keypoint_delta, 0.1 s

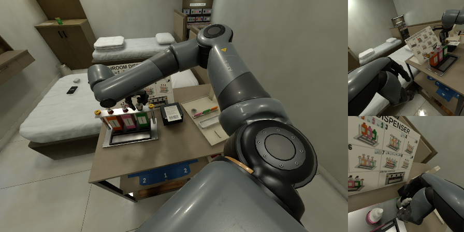R -177 392 429, 0 100 0, 63 0 77, 38, tips 17 19 124, 26 74 124, 6 74 124, -13 42 58. L -629 260 149, 34 94 6, -15 12 -98, 12, tips 17 -26 124, 25 -67 125, 6 -44 75, -13 -40 66. Base. Head -38 48. Camera 564, 0 74 67, 100 0 0

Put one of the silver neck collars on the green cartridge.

R501500500522500483478500515t500499500i500501500m500502500r500499505 L501500500500499500500499500t501500500i500501500m500500500r500500500 B500500500
